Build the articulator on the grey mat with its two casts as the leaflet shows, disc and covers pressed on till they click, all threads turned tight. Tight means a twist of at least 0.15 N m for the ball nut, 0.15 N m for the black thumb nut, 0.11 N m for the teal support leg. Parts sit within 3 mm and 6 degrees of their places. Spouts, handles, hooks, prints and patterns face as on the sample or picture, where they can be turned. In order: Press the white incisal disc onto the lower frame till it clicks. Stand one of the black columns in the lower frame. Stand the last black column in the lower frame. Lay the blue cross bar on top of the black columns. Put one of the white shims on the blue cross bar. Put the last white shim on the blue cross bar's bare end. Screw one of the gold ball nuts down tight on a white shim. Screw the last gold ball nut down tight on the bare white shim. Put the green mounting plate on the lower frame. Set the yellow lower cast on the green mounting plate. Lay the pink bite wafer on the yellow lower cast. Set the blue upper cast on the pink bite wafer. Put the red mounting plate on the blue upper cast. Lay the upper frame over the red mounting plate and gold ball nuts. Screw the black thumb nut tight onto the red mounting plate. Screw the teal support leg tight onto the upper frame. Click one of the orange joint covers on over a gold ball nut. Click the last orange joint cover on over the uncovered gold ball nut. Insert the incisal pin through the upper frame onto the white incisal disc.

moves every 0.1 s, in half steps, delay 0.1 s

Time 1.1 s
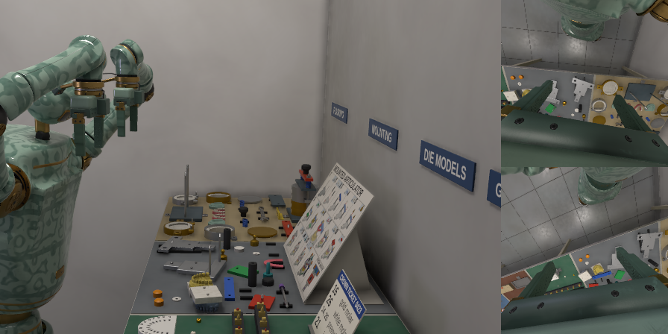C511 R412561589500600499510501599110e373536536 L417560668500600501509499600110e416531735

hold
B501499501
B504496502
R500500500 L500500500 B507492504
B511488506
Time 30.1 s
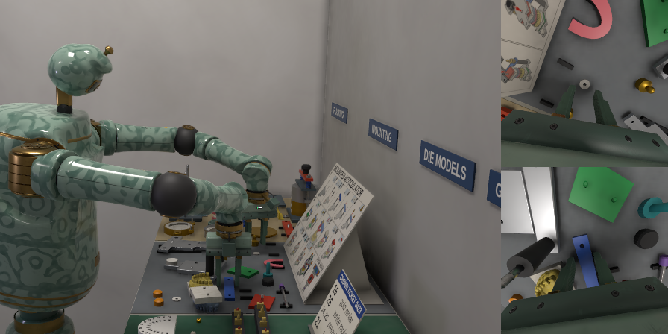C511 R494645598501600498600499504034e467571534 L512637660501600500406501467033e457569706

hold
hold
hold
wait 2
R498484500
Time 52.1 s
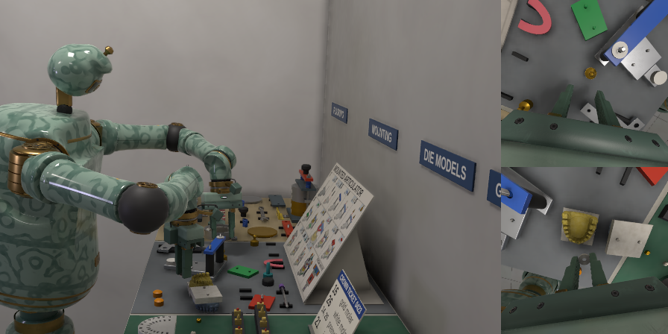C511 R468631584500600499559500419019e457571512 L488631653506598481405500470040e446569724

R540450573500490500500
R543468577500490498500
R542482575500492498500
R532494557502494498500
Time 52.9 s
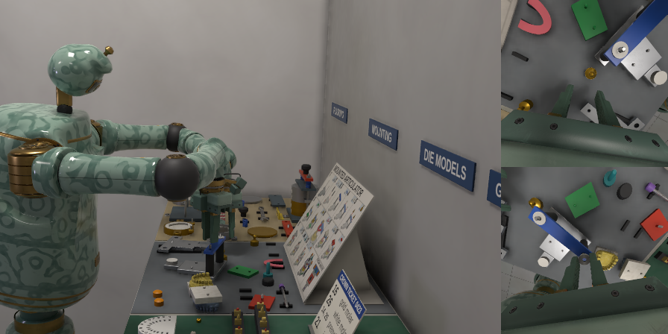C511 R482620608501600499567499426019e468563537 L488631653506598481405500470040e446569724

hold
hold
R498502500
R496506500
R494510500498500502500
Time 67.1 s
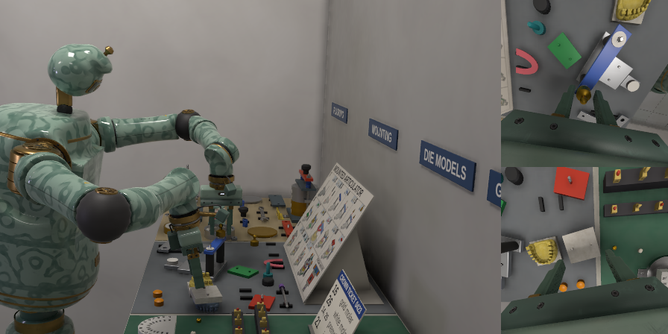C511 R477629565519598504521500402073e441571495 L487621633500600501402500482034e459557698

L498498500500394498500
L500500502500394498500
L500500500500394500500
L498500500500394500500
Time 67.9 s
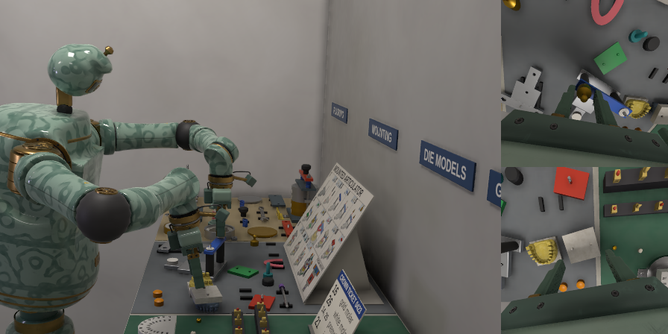C511 R477629565519598504521500402073e441571495 L487621633500600501522501402034e459565699

L498500500500394500500
L498500500500394498500
L500500500500394498500
L500500500500394500500
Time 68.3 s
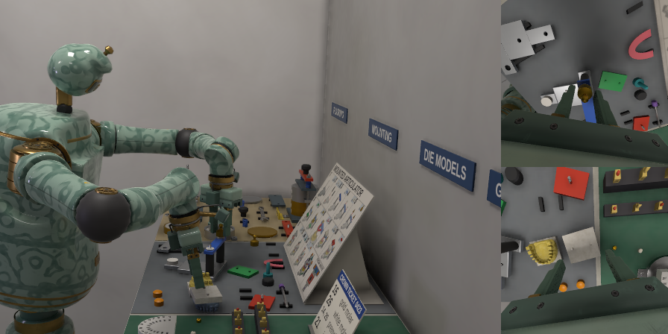C511 R477629565519598504521500402073e441571495 L487621633500600501585500448034e459571699

L500500500500396500500
L498500500500394500500
L498500500500394500500
L500498500500402500500
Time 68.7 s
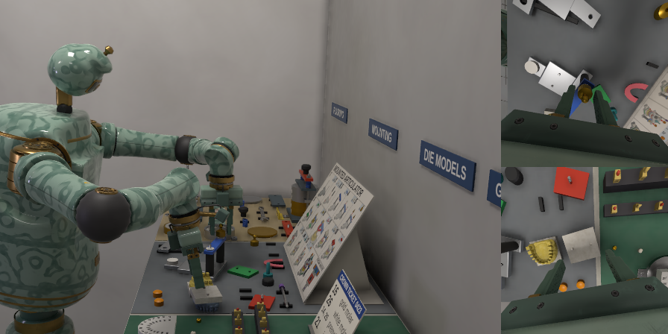C511 R477629565519598504521500402073e441571495 L487621632500600501597500524034e459576698

L500498500500440500500
L498500500
L498500500500498500500
hold
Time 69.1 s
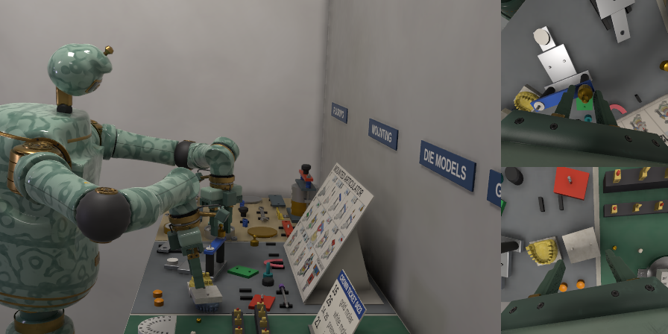C511 R477629565519598504521500402073e441571495 L487621632500600501575500566034e458580698

L500498500500500500479
hold
L496500500
hold
L496500500500508500500
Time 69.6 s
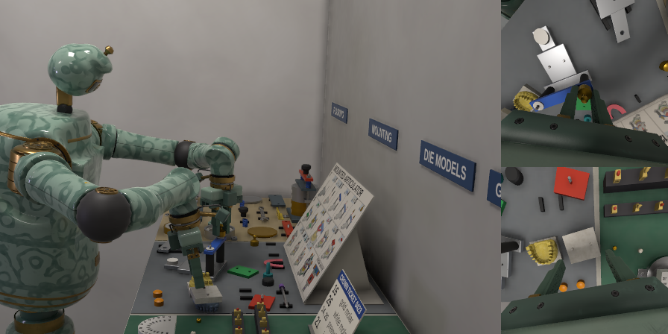C511 R477629565519598504521500402073e441571495 L487621633500600501575500566024e458580698

L496500500500546500500
L496502500502586500500
L496502498502604500500
L496502498500606500500e502480504
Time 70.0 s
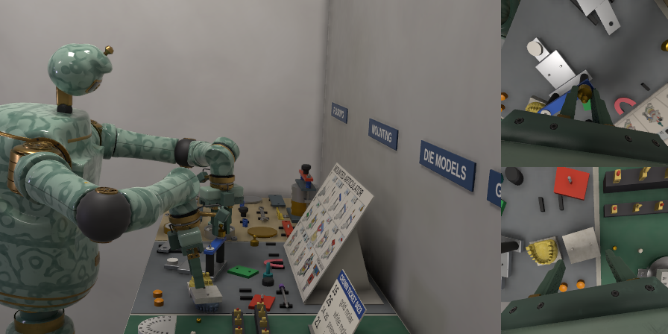C511 R477629565519598504521500402073e441571495 L487621633500600501592500538024e459577698

L496502498500608500500
L496502500500608500500
L496502500500608502500
L498502498502608502500
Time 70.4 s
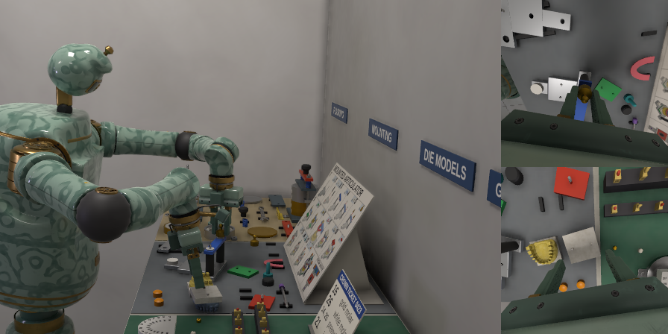C511 R477629565519598504521500402073e441571495 L487621633500600501592500461024e459572699

L498502498500608500500
L498502498500608500500
L498502498500608502500
L498502498500608502500
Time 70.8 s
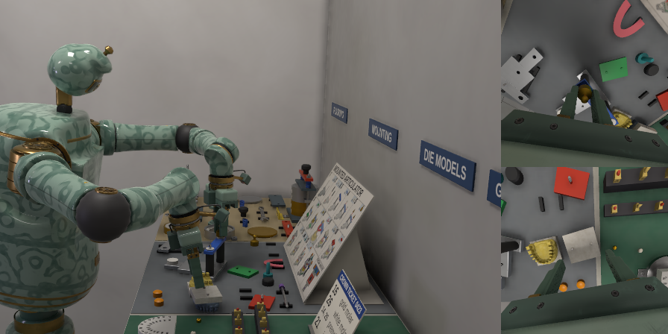C511 R477629565519598504521500402073e441571495 L487621633500600501536501407024e459566699

L498502498500608500500e500486500
L498502498500608500500
L498502498500608500500
L498502496500608500500
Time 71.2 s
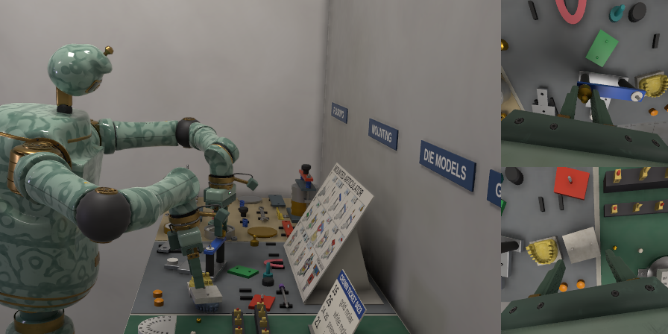C511 R477629565519598504521500402073e441571495 L487621633500600501458501409024e459562699

L498502496500606502500
L498502496500606502500
L498502496500608500500
L498500496500608500500
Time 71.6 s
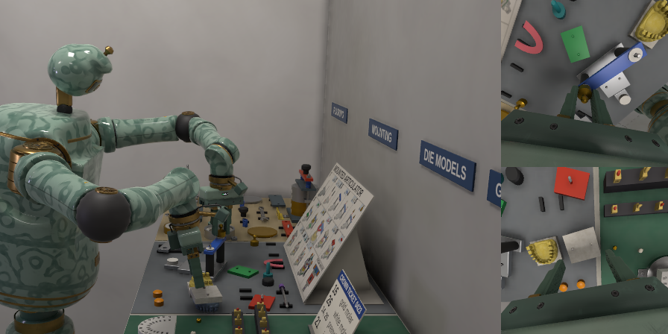C511 R477629565519598504521500402073e441571495 L487621633500600501406500466024e459557699

L496502496500608500500
L496502496500608500500
L496502496500608502500
L496502496500608502500
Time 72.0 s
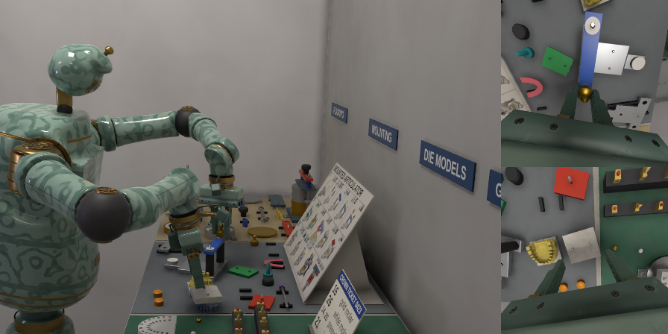C511 R477629565519598504521500402073e441571495 L487621633501600501410500544024e459553698

L496502496500608502500
L496500496500608502500e500492494
L496500496502606502500
L496500496502600502510
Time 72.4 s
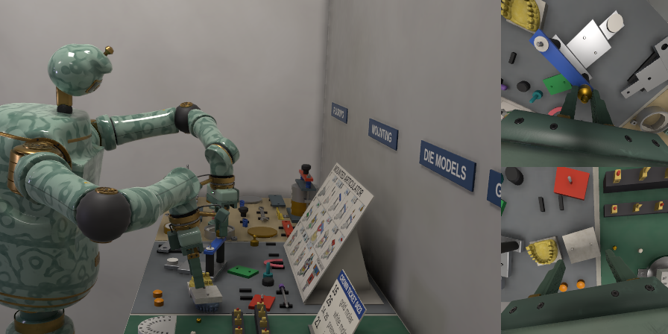C511 R477629565519598504521500402073e441571495 L487622633501600501470500595024e459550697

L496500496500562500500
L498498498500516500500
L500498502500460500500
L500498500500416500500
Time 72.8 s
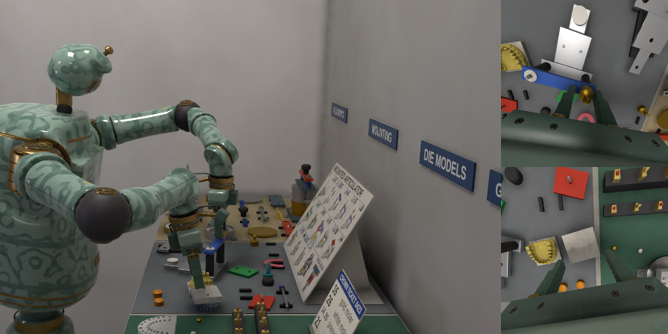C511 R477629565519598504521500402073e441571495 L487622632501600501515499599034e459549696

L498498500500396500500
L498500500500394500500
L498500502500394500500
L500498502500394498500
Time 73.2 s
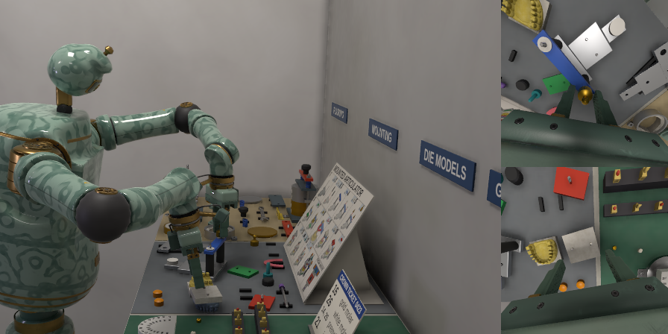C511 R477629565519598504521500402073e441571495 L487621632500600501447499585034e459551697

L498500500500394498500e502522506
L498500500500394498500
L500500500500394500500
L500500500498394500500
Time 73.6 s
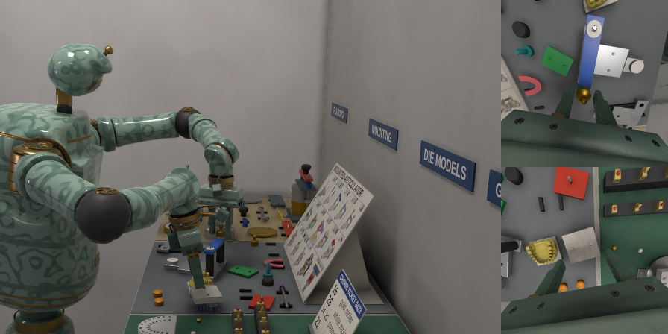C511 R477629565519598504521500402073e441571495 L487621633500600501402500521034e459555698

L498498500500394498500
L498500502500394498500
L498500500500394498500
L498500500500394500500
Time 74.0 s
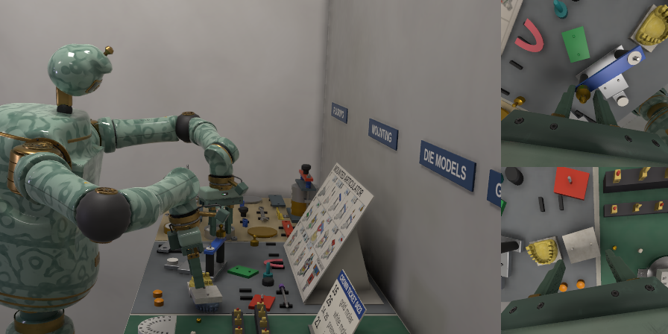C511 R477629565519598504521500402073e441571495 L487621633500600501417501444034e459558699

L500498500500394500500
L500500500500396500500
L498500500500394498500
L498500500500394498500
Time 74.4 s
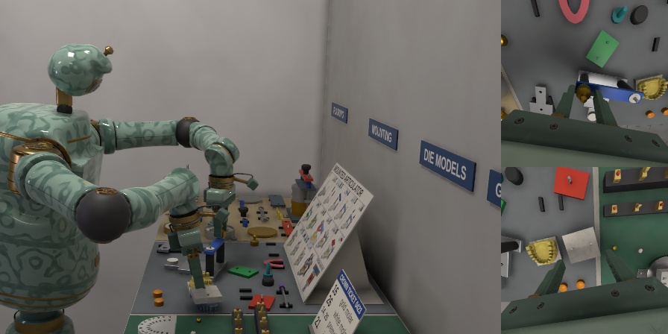C511 R477629565519598504521500402073e441571495 L487621633500600501482501402034e459562699

L498498500500394500500
L500498500500394500500
L500500500500394498500
L498500500500396500500
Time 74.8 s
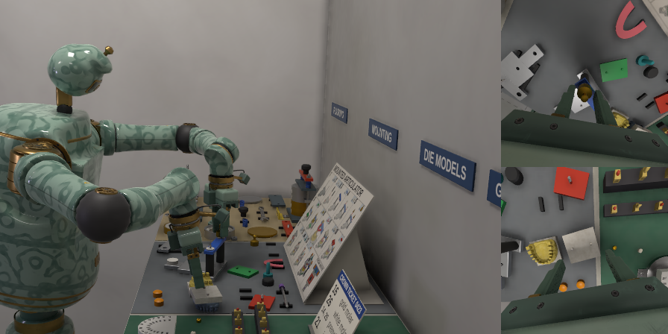C511 R477629565519598504521500402073e441571495 L487621632500600501558501419034e459567699

L498500500500396500500e498532498
L500500500500394500500
L500500500500394500500
L500500500500394498500
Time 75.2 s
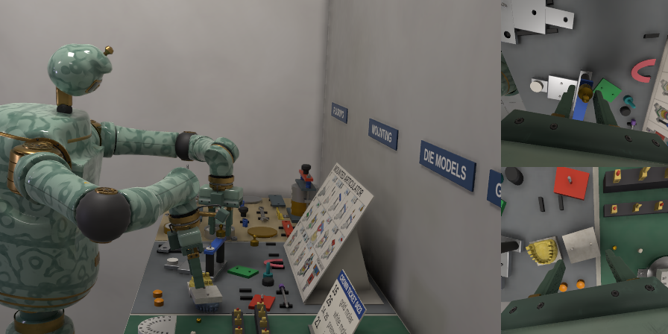C511 R477629565519598504521500402073e441571495 L487621632500600501599500485034e459573699

L498500502500394498500
L498500502500402500500
L500500500500438500500
hold
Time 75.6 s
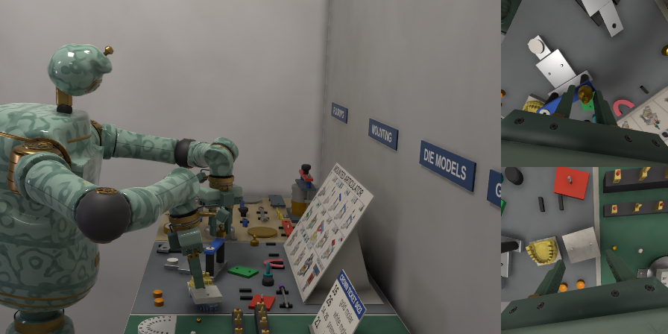C511 R477629565519598504521500402073e441571495 L487621633500600501581499559034e458579698

L498498500
hold
L498498500500500500479
hold
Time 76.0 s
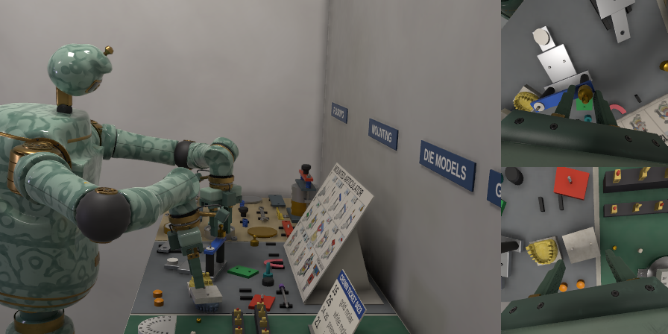C511 R477629565519598504521500402073e441571495 L487621632501600501575499566034e458579698

hold
hold
L498500500500508500500
L498502498500546502500
L496502498502586502500
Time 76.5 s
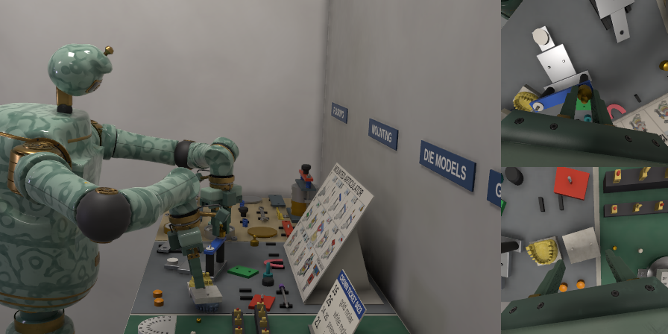C511 R477629565519598504521500402073e441571495 L487621633501600501576499565024e458579698

L496502498502604500500
L496502498500608500500
L496502498500606500500
L496502498500608500500
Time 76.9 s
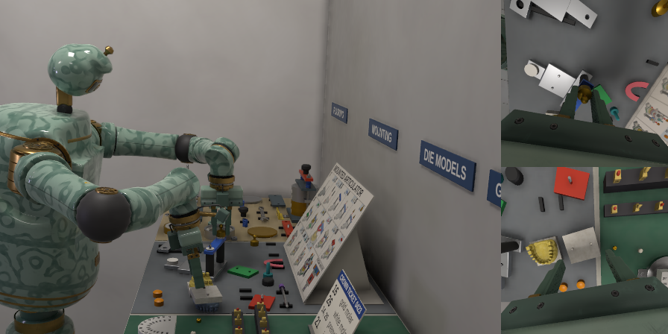C511 R477629565519598504521500402073e441571495 L487621633500600501600500500024e459574699

L496502498500608502500
L496502498500608502500
L496502498500608500500e502482498
L496502498500608500500
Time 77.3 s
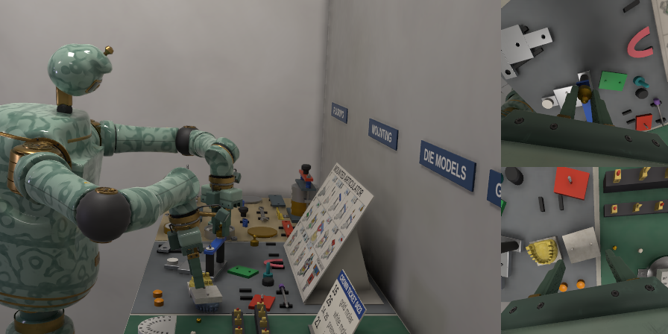C511 R477629565519598504521500402073e441571495 L487622633500600501570500428024e459568699

L496502498502608502500
L496502498502608502500
L496502498500608502500
L496500498500608502500
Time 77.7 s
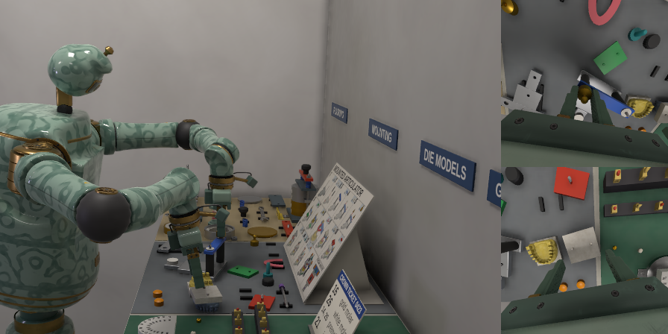C511 R477629565519598504521500402073e441571495 L487622633500600501497501400024e459563699

L496500498500608500500
L496500496500606500500
L496500496500606502500
L496502496500608502500
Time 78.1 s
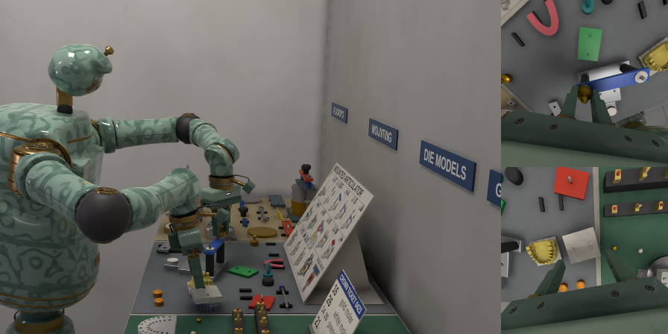C511 R477629565519598504521500402073e441571495 L487622633501600501427501432024e459558699

L496502496500608502500
L496500496500608500500e500492496
L496500496500608500500
L496502496500608502500
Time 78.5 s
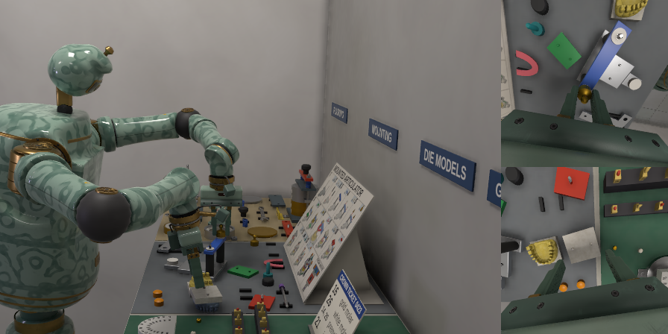C511 R477629565519598504521500402073e441571495 L487622633501600501400501505024e459555698

L498502496500608502500
L496502496500608502500
L496500496500608502500
L496500496500608502500
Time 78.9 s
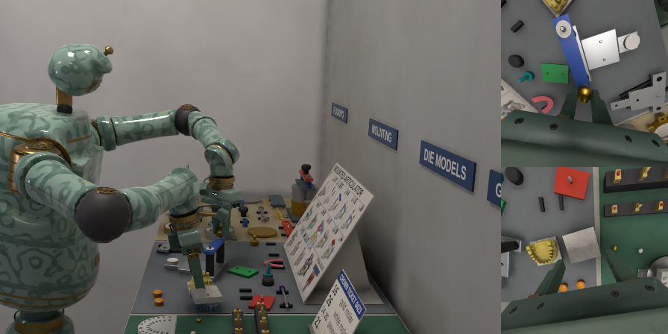C511 R477629565519598504521500402073e441571495 L487622633501600501434500576024e459552697

L496500496500608502500
L496500496502600502510
L496500496500562500500
L498498498500516500500
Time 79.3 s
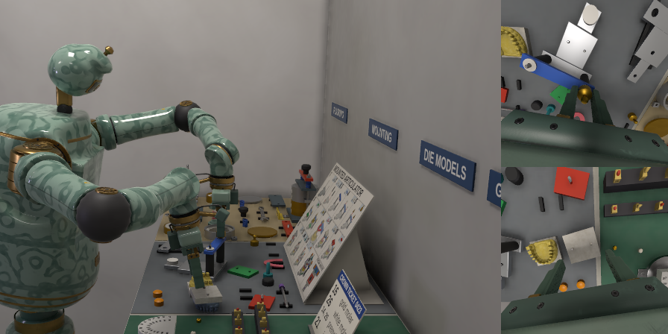C511 R477629565519598504521500402073e441571495 L487622633500600501507499600034e459549696

L500496502500460500500
L500498502500416500500
L500500500500398500500
L500500500500394498500
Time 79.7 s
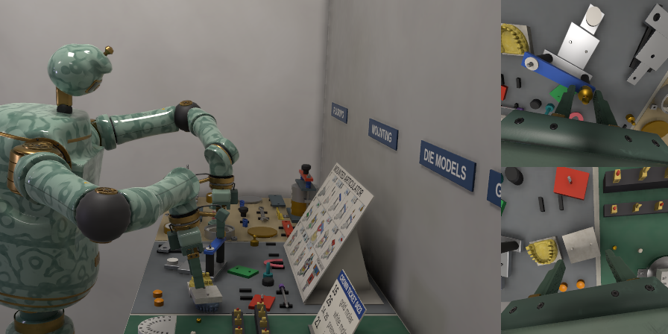C511 R477629565519598504521500402073e441571495 L487622633500600501484499599034e459549696

L498500500500394498500
L498498500498394500500
L500498500498394500500
L498500502500394500500e502522506
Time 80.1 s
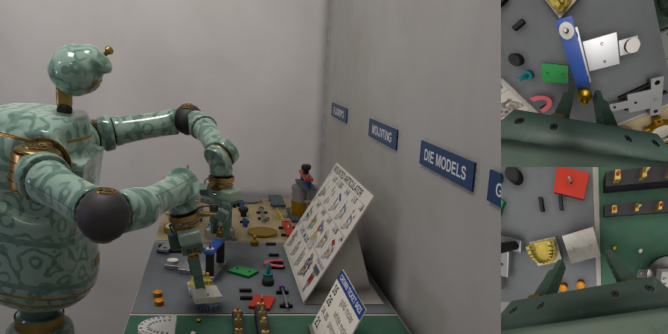C511 R477629565519598504521500402073e441571495 L487622632500600501418500558034e459552697

L498500500500394498500
L498500500500394498500
L500498500500394500500
L500498500500396500500
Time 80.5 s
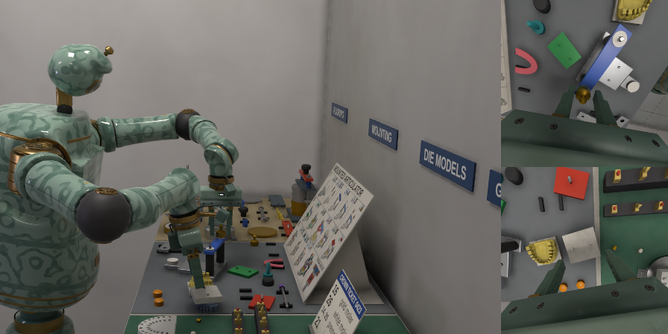C511 R477629565519598504521500402073e441571495 L487622633500600501402501481034e459556698

L500500502500394500500
L498500500500394498500
L498500500500394498500
L498498500500394500500
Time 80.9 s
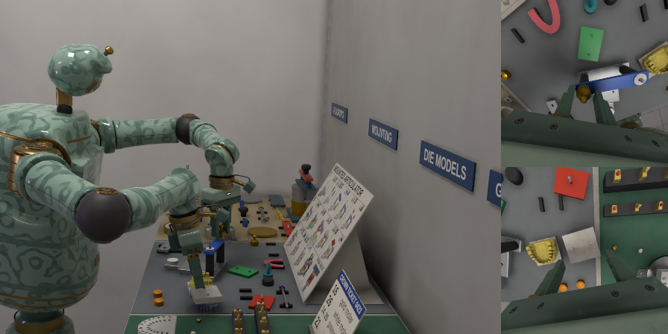C511 R477629565519598504521500402073e441571495 L487622633500600501445501417034e459560699

L498500500500394500500
L500500500500394498500
L500500500500394498500
L498500500500394500500
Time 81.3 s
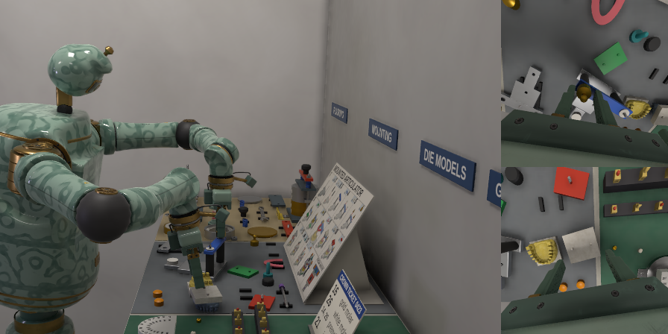C511 R477629565519598504521500402073e441571495 L487622633500600501522501402034e459564699

L498500500500394500500
L500498500500396500500
L500500500500394500500e498532498
L498500500500394500500
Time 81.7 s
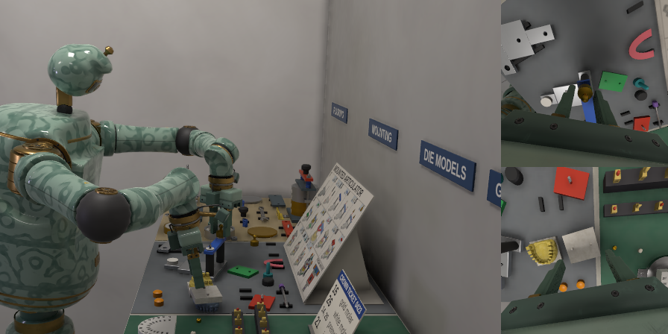C511 R477629565519598504521500402073e441571495 L487621632500600501585500447034e459569699

L498500500500394498500
L498500500500394498500
L500500500500396500500
L500500500500402500500
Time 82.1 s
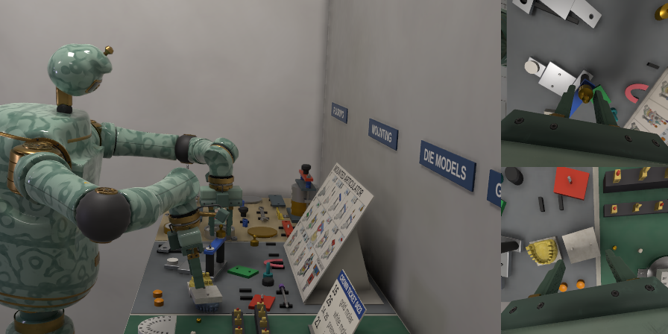C511 R477629565519598504521500402073e441571495 L487622632501600501597499525034e459576699

L500498502500438500500
hold
L498500500
hold
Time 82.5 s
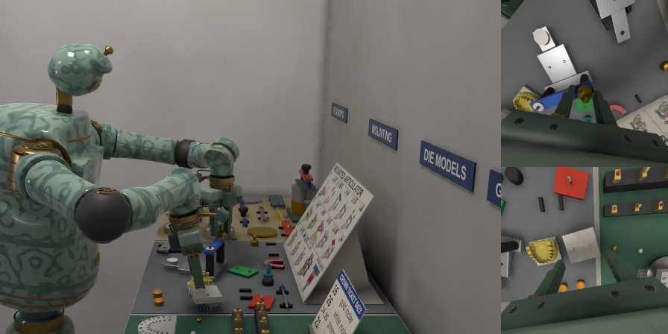C511 R477629565519598504521500402073e441571495 L487621633500600501575499566034e458579698

hold
hold
L500498500500500500479
hold
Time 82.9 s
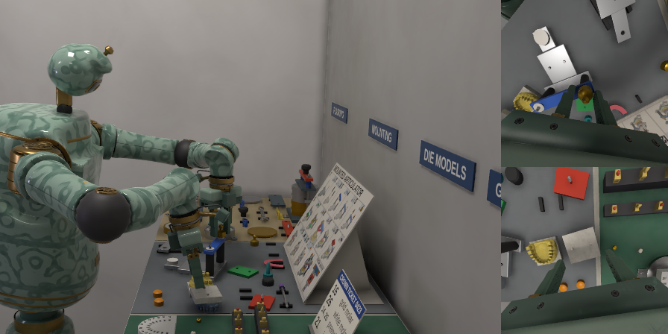C511 R477629565519598504521500402073e441571495 L487622632500600501575499566033e458579698

hold
hold
L496500500500524500500
L496502500500566500500
L496502498502596500500
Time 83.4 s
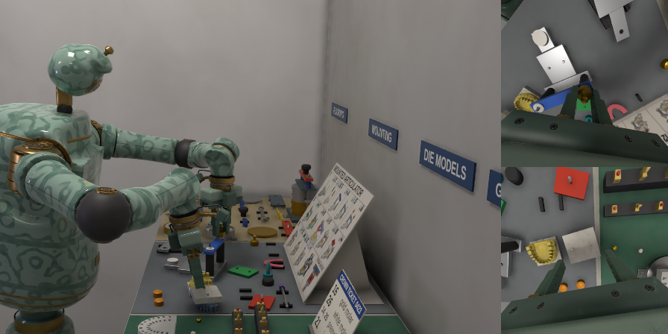C511 R477629565519598504521500402073e441571495 L487622633500600500579500561023e458578698

L496500498502606500500
L496500498500608500500
L496500498500608500500
L496500498500608500500
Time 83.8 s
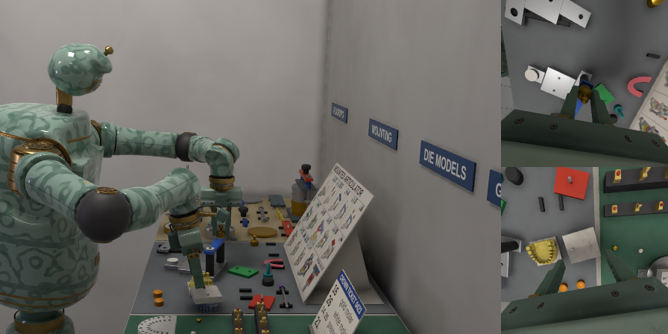C511 R477629565519598504521500402073e441571495 L487622633500600501600500490023e459572699

L496500498500608500500
L496500498502608500500
L496500498502608500500e502482496
L496500498500608502500
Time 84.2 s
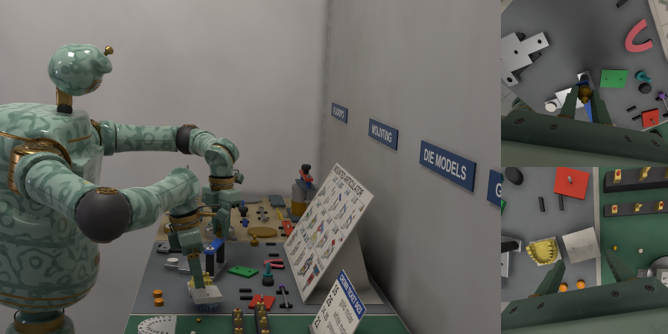C511 R477629565519598504521500402073e441571495 L487622633501600501562500422023e459567699

L496500498500608502500
L496500498500608502500
L496500496502608502500
L496500496502608500500
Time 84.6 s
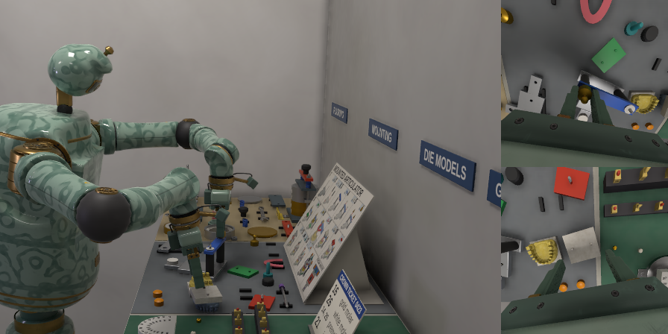C511 R477629565519598504521500402073e441571495 L487622633500600501487501401023e459562699

L496500498500606500500
L498502498500606502500
L498500498500608502500
L496500496500608500500
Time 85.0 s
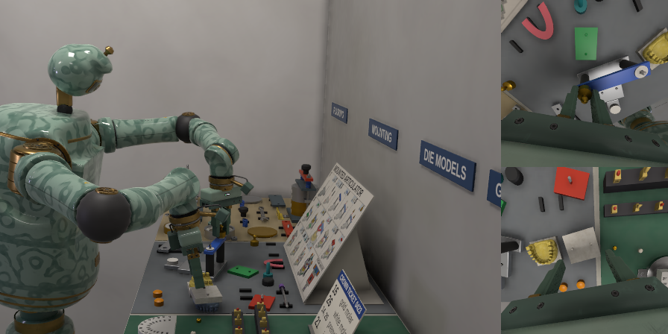C511 R477629565519598504521500402073e441571495 L487622633500600501420501440023e459558699

L496500496500608500500
L496500496500606502500
L496500496500606502500
L496500496500608502500
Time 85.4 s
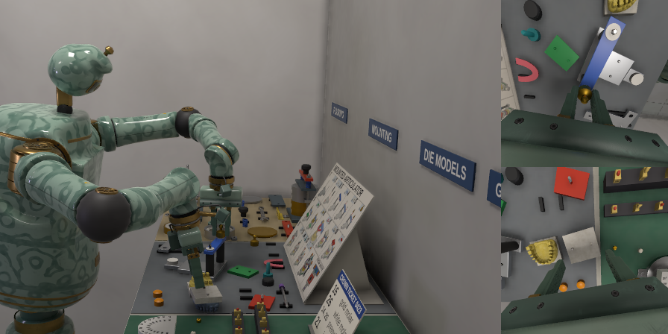C511 R477629565519598504521500402073e441571495 L487622633501600501401500515023e459554698

L496500496500608502500
L496500496500608502500e500496496
L496500496500608502500
L496500496500608502500
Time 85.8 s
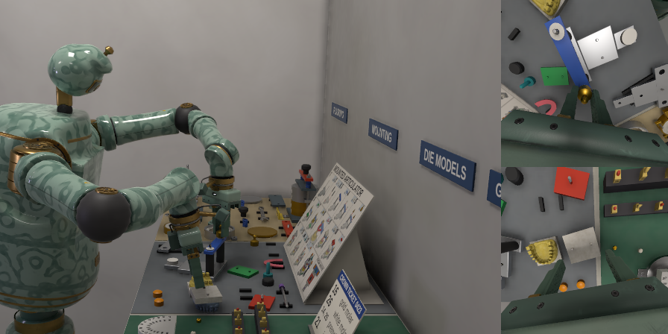C511 R477629565519598504521500402073e441571495 L487622633501600501442499582023e459551697

L496500496500608502500
L496500496500582502511
L496498496500540500500
L498498498500488500500
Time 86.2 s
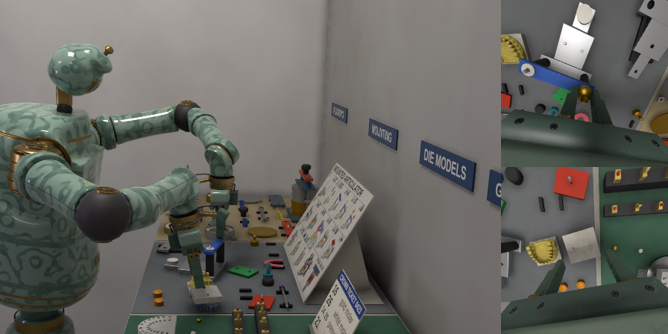C511 R477629565519598504521500402073e441571495 L487622633500600501512499599032e459549696

L500498500500436500500
L500498502500406500500
L500498502500400500500
L498500500500398500500
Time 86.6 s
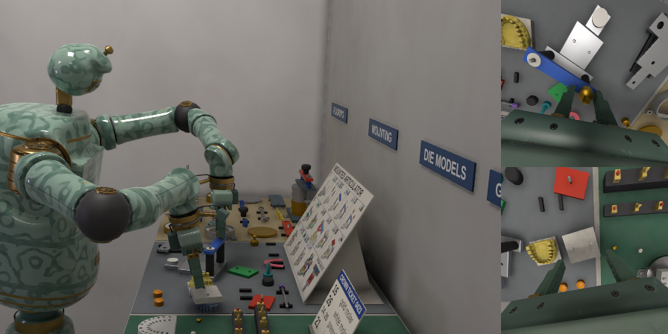C511 R477629565519598504521500402073e441571495 L487622632500600501476499597034e459550696

L498500500500396498500
L500500500500396498500
L498500502500398500500
L498498500500398498500
